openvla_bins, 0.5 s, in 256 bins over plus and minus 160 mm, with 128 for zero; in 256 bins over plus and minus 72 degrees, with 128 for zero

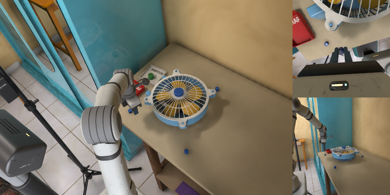R -54 57 1247, 16 60 78, 52 63 -58, 17. Camera 1095, -16 -61 -78

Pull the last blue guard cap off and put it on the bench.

136 165 173 128 128 128 0
